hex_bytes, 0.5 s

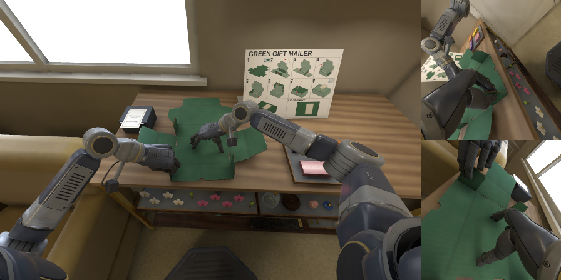R -11 542 414, -4 100 2, -98 -4 18, 96, tips 16 -11 122, 24 105 124, 6 106 125, -10 41 66, -21 39 60. L -142 509 292, 6 97 22, -100 7 -4, 0, tips 15 -42 123, 23 -53 125, 7 -54 125, -10 -41 57, -21 -40 52. Base. Head -3 50. Camera 557, 0 76 64, 100 0 0

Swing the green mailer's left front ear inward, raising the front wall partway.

7FD80480380080080000080D80380280080080080080080080080080080080080069F7F57857FFA137EDFFD8008008008008008008008008007FC7F17F57FB7F47F5800800800800800
